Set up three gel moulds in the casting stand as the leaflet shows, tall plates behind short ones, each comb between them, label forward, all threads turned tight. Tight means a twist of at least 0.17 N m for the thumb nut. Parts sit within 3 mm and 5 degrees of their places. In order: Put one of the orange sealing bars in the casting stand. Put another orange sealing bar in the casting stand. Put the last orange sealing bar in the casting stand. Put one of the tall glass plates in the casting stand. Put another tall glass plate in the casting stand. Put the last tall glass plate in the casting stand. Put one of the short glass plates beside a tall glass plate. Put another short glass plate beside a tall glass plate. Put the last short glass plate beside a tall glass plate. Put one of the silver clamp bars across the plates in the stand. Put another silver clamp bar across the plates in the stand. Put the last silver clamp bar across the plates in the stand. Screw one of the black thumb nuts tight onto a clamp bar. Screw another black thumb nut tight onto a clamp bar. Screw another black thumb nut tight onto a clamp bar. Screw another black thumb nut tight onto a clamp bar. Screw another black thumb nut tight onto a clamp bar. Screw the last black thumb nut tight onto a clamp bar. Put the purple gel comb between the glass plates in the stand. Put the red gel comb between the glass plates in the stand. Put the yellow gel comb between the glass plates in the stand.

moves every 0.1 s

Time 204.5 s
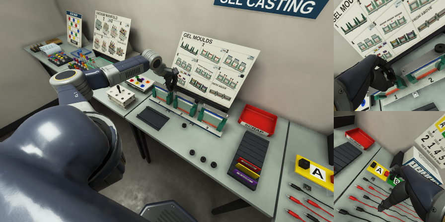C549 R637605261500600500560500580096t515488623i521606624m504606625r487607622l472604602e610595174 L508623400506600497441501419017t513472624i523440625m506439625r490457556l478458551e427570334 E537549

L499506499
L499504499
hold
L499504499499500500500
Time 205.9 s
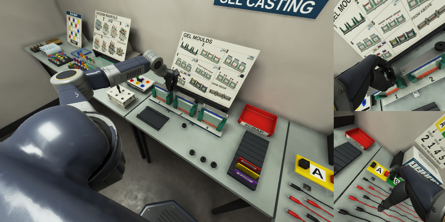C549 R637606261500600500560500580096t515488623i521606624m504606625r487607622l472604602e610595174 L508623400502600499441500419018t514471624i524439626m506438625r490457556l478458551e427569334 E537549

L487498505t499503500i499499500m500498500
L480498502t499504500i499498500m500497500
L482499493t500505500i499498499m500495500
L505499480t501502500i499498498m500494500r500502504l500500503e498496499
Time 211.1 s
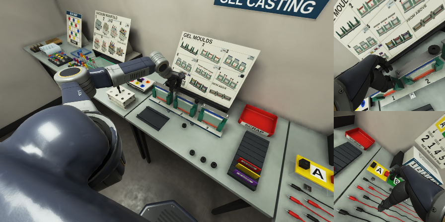C549 R637606261500600500560500580096t515488623i521606624m504606625r487607622l472604602e610595174 L513623399500600500441500419029t515475624i524431625m507430625r490460566l479461560e430569336 E537549

L472499525
L463500507i500499500e483501490
L470500488e476498485
L503500472e489497493
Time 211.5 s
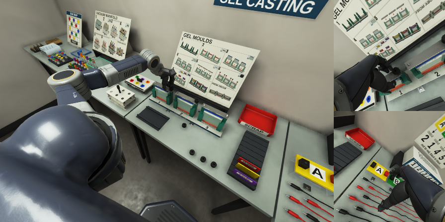C549 R638605261500600500560500580096t515488623i521606624m504606625r487607622l472604602e610595173 L502623401500600500441500419030t515476624i524431625m507431625r490460566l479461560e425569332 E537549

L530499472e507497505
L539500488i501507499e523500515
L529500508i501511499e526500516
L498498524i500503500
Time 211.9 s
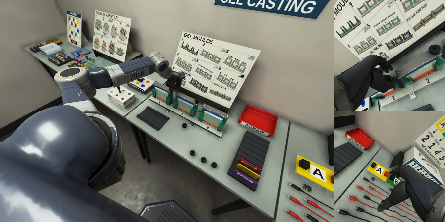C549 R637606261500600500560500580096t515488623i521606624m504606625r487607622l472604602e610595173 L513624399500600500441500419030t514475624i524431625m506430625r490460566l479461560e431568336 E537549

L472499525i500499500
L463500507t497499500
L469500488t492495499i500499500
L502501473t496497499e490495494
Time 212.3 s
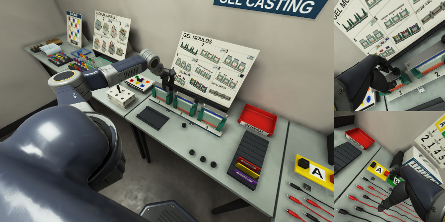C549 R638605261500600500560500580096t515488623i521606624m504606625r487607622l472604602e610595174 L502623401500600500441500419031t516477625i524430625m507431625r490460566l479461560e425570332 E537549

L529500472t499499500
L539500487i501506499
L530500508i501511499
L499499523i500503500
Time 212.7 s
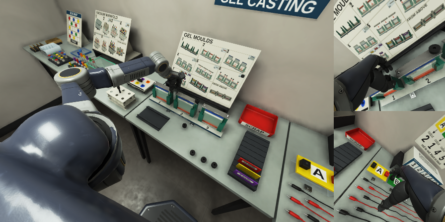C549 R638605260500600500560500580096t515488623i521606624m504606625r487607622l472604602e610594173 L513624399500600500442500419030t515476624i524431625m506430625r490460566l479461560e431569336 E537549

L472499525e497502498
L463500507i500499500e483500490
L467500489e476499485
L501500473t494497499e489499493
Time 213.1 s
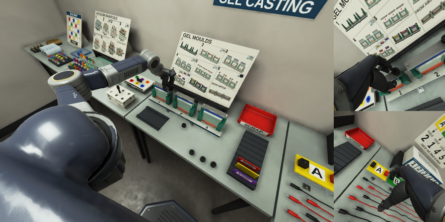C549 R637606261500600500560500580096t515488623i521606624m504606625r487607622l472604602e610595174 L502624401500600500441500419031t516476625i524430625m507431625r490460566l479461560e425570332 E537549

L528499471t498499500e507497505
L534500482t499500500i501506499e516498511
L522500497t501500500i501512499
L502499507t501500500i500504500m501506499
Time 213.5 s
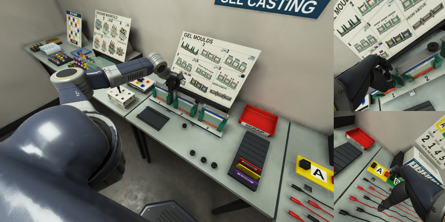C549 R637606260500600500560500580096t515488623i521606624m504606625r487607622l472604602e610595173 L511624396500600500441500419030t514476624i523431625m506430626r490460566l479461560e428568334 E537549

L487499512i501500500
L488501508i500499500
L495501503i500499500m500499500
Lm500499500
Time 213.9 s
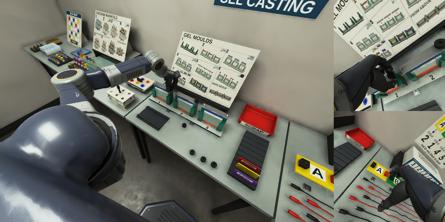C549 R638605261500600500560500580096t515488623i521606624m504606625r487607622l472604602e610594174 L508624400500600500441500419029t515476625i524431625m507431625r490460566l479461560e428570334 E537549

hold
hold
hold
L500499499
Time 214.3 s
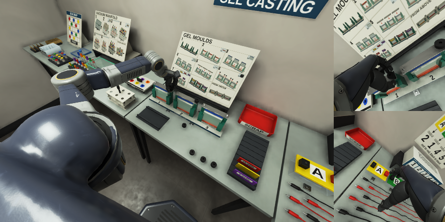C549 R637605261500600500560500580096t515488623i521606624m504606625r487607622l472604602e610595174 L508624400500600500441500419030t515476625i524431625m507430625r490460566l479461560e427570334 E537549

L500499499
hold
hold
L501499499500504500500
L501499499500508500500t500495500i500504500m500505500
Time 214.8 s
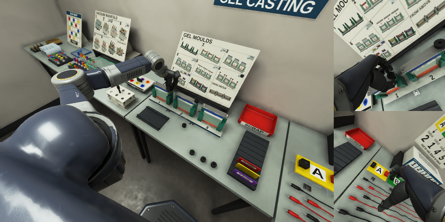C549 R637605261500600500560500580096t515488623i521606624m504606625r487607622l472604602e610595174 L508624400500600500439500421030t515476625i524431625m507430625r490460566l479461560e428570334 E537549

L501499499500506500500i500505500
L500499499500503500500t500495500i500505500m500506500
Lt500495500i500505500m500506500
L500499499500502500500t500500499i500505500m500501500
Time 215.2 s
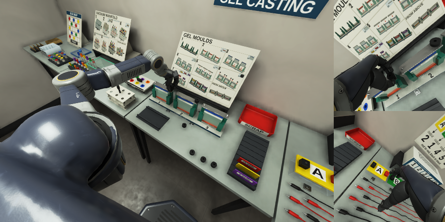C549 R637605261500600500560500580096t515488623i521606624m504606625r487607622l472604602e610594174 L508624400500600500434500424020t515471625i524437626m507436626r490460566l479461560e428571334 E537549

L500499499500503500500t500501499i500506500
L499500499500504499500t500491498i499503499m499505498r500500499l500500499
L499500499500506499500t502478494i498507497m499511496r500500497l500500498
L499499499500508500500t502473492i498509496m499513495l501500497e501502500
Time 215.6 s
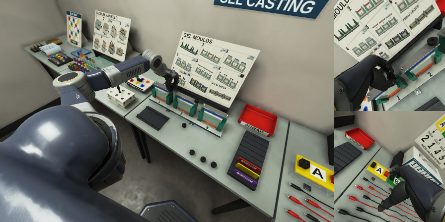C549 R637605261500600500560500580096t515488623i521606624m504606625r487607622l472604602e610594174 L508624400500600500430500429017t516470624i524439626m506437626r490460565l479461559e428572334 E537549

L499499499500510500500t502475492i498510496r500500497
L500499499500510500500t501477492i498511496r500500497l501499497
L500499499501510500500r500500497
L500499499501509500500r500500497l500500498
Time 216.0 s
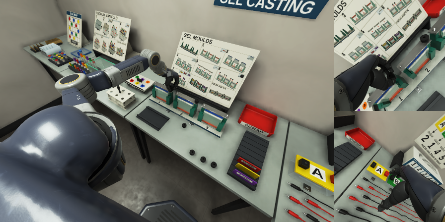C549 R637606261500600500560500580096t515488623i521606624m504606625r487607622l472604602e610595174 L508624400500600500420500440016t517469625i523440625m505438626r490460561l479460555e428574334 E537549

L500499499500507500500t499476491m500513494r500500497l500500498
L500499499499505500500t498477492m500512495l500500498
L500499499500503500500t498474490i498512496m500513494r500499497l500499498
Lt498471488i498513495m500514493
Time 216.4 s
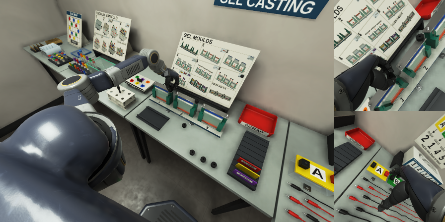C549 R637606261500600500560500580096t515488623i521606624m504606625r487607622l472604602e610595174 L508624400500600500415500447015t518469625i523440625m505438625r490460558l479460553e429575334 E537549

Lt498468486i498514494m500516492l500499499
Lr500499499l500499499
L500499499500501500500
L500499500500503500500t497469486r499499499l500499499
L500499500500505500500
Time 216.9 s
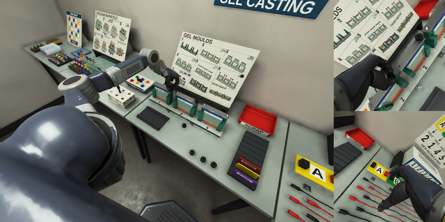C549 R637606261500600500560500580096t515488623i521606624m504606625r487607622l472604602e610595174 L508624400500600500414500449014t518468624i523440625m505438625r490458556l478458551e429575334 E537549

L500499499500505500500e503500502
L500499499500505499500e502498502
L500499500500506500500
L500499500500506500500t495469487r500499500
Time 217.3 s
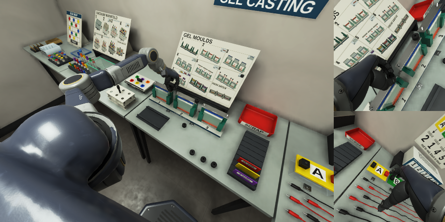C549 R637605261500600500560500580096t515488623i521606624m504606625r487607622l472604602e610594174 L508624400500600500410500456014t519468624i523440625m505438625r490458556l478458551e430575335 E537549

L500499499500506500500
L500499499501506500500
L500499499501506500500t493469486m500515493
L500499500500506500500
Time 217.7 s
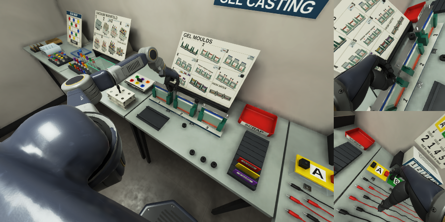C549 R638605261500600500560500580096t515488623i521606624m504606625r487607622l472604602e610594174 L508624400500600500407500464014t519468624i523440625m505438625r490457556l478458551e431575335 E537549

L500499500500506500500
L500499500500506500500
L500499500500506499500
L500499500500506499500t491469486i498513495
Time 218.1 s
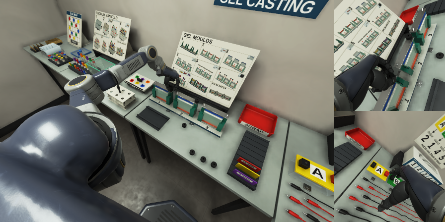C549 R638605261500600500560500580096t515488623i521606624m504606625r487607622l472604602e610594174 L508624400500600500404500471014t519468624i523440625m505438625r490457556l478458551e433576336 E537549

L500499500500506500500
L500499500500506500500
L500499500500506500500
L500499500500506500500
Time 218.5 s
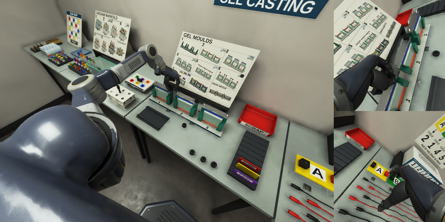C549 R638605261500600500560500580096t515488623i521606624m504606625r487607622l472604602e610594174 L508624400500600500402500479014t519468624i523440625m505438625r490457556l478458551e435577337 E537549

Lt490469485
hold
Lt489469485
hold
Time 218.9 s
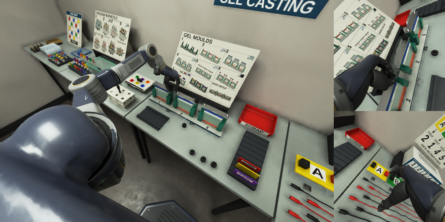C549 R638605261500600500560500580096t515488623i521606624m504606625r487607622l472604602e610594174 L508624400500600500402500481014t518469624i523440625m505438625r490457556l478458551e435577337 E537549

L500499499500500500500
hold
hold
Lt489469486i499511496
Lt491473489i499509497m500514494
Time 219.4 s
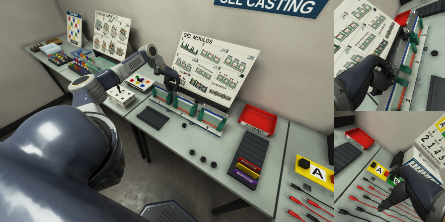C549 R638605261500600500560500580096t515488623i521606624m504606625r487607622l472604602e610594174 L508624399500600499402500480014t517469624i524442624m505438625r490457556l478458551e435577337 E537549

L500499501t495489497i499504499m500506498
L500499501501501500500t501501500i499498500m500501500
L500498501t500501500i500497500m500498500
Lt499502500i500496500m500497500
